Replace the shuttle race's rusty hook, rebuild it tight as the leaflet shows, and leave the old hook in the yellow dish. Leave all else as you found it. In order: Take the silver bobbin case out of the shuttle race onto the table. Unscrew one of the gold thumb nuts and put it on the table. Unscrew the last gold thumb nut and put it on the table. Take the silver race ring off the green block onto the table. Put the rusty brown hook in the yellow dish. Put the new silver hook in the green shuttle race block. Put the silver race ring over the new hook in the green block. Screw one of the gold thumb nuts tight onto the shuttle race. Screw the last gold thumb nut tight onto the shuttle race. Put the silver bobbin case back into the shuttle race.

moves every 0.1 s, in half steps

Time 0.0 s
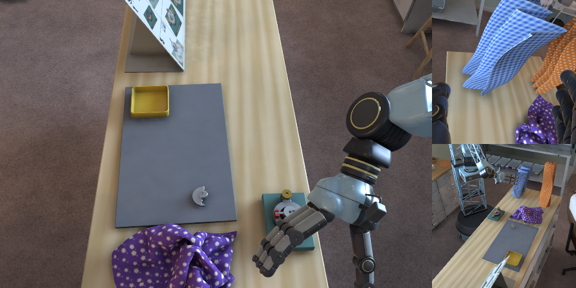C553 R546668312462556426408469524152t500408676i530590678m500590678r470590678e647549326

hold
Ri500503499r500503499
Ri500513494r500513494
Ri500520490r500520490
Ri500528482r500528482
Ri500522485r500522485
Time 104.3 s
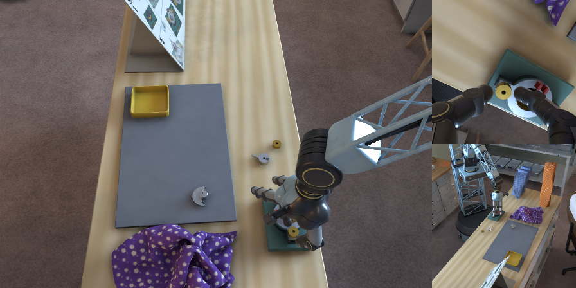C553 R551717358500600500453500588030t500472676i530623658m500525678r470625657e625562333

Rm500495500
Rt500505500m500495500
Rt500505500m500495500
Rm500499500
Rt500502499i500501499m500495498r500499501
Rt500505498i500498502m500490496r500495505
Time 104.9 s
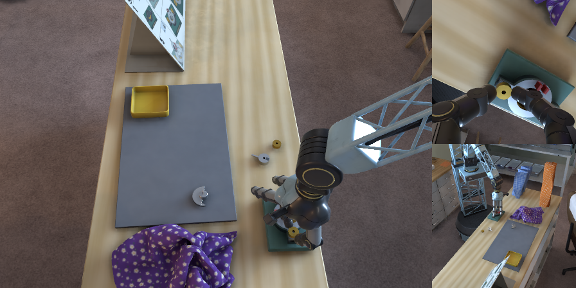C553 R551717358500600500453500588020t500477676i530623658m500520679r470625657e625562333

Rt500507497i500493506m500485494r500493506
Ri500490508m500486495r500493506
Rt500508497i500490508m500486495r500492506
R500500500500496500500i500492506r500492506
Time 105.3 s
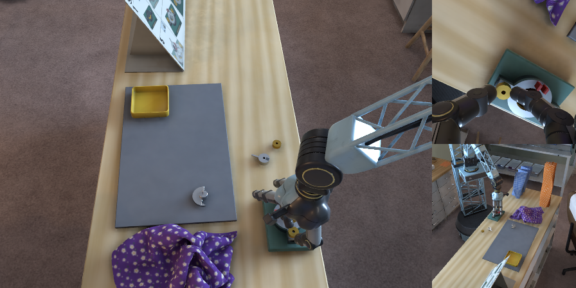C553 R551717358500600500453500588018t500477676i530614666m500519678r470617663e625562333

R500500500500478500500i500494504r500492506
R500500500500452500500r500492505
R500500500500426500500r500492505
R500500500500408500500i500496502r500492505
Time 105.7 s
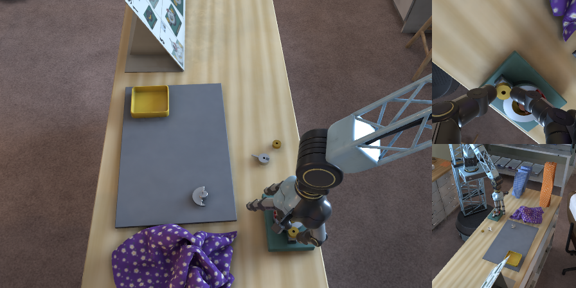C553 R551717358500600500426500567018t500478675i530608670m500519678r470607670e627563337

R502500499500402500500i500495503r500492504e526514545
R502500499500402500500
R502500499500402500500i500495503r500496502
R502500499500402500500r500495502
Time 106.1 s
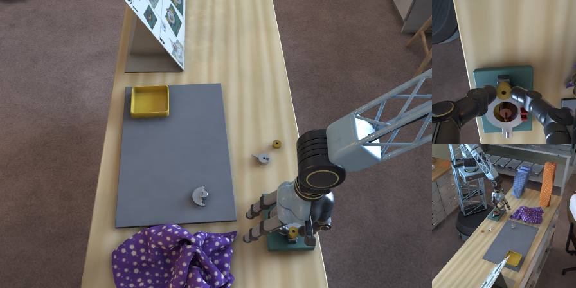C553 R551717358500600501400500508018t500478675i530604672m500519678r470599674e632566346

R502500499500404500500e526522545
R502500499500404500500
R502500499500404500500
R503500498499404498500
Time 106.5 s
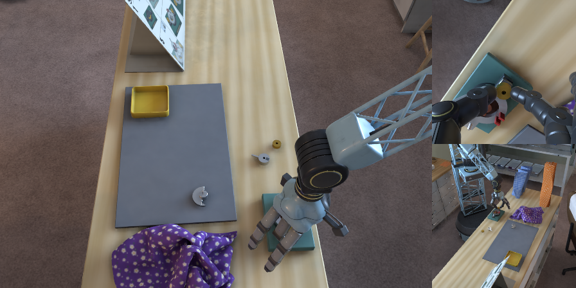C553 R551717358499600501427500432018t500478675i530601674m500519678r470595676e637571355

R504500500499406498500e524530546
R503500501500408500500
R504500500500408500500
R504502500500408500500
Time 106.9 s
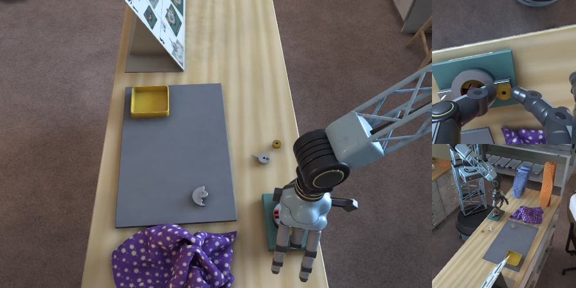C553 R551717358500600501489501401018t500478675i530601674m500519678r470595676e642577365

R504502502500408500500e522536543
R504500502500410500500
R504502502502412499500
R504502502502412499500e518538536
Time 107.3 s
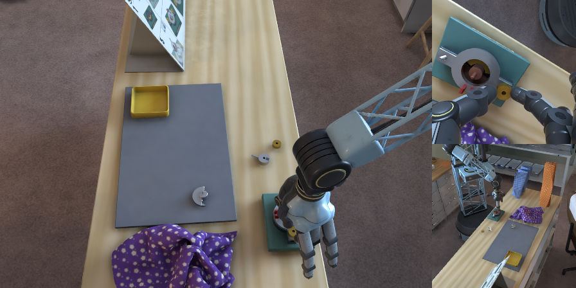C553 R551717358499600501555501417018t500478675i530601674m500519678r470595676e646585373

R504500502500414500500
R504502502500426500500
R504502502502444499500
R502500503501470497500
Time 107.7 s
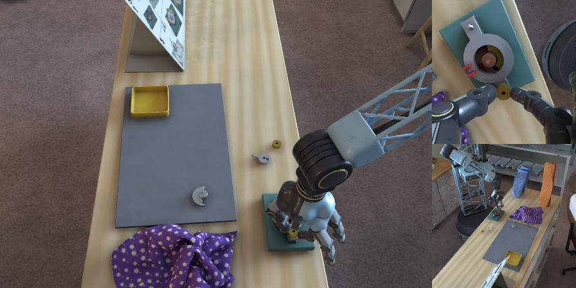C553 R551717358499600501591501459018t500478675i530601674m500519678r470595676e649591379

R502502503499492498500
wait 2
Rt500506498m500490497
Rt500502499m500497499
Rt500499500m500501500
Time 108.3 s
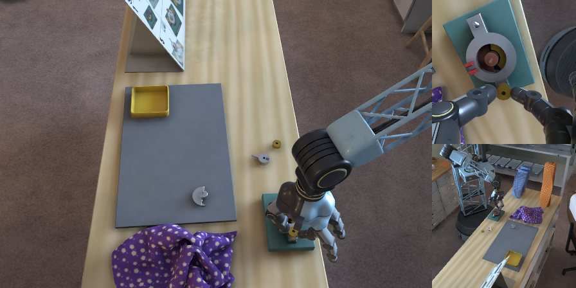C553 R551717358500600501593501463018t500477675i530601674m500519678r470595676e649592379

hold
Rt500499500m500501500
Rt500499500
Rt500496500m500503500
Rt500494500i500509495m500506500r500511494
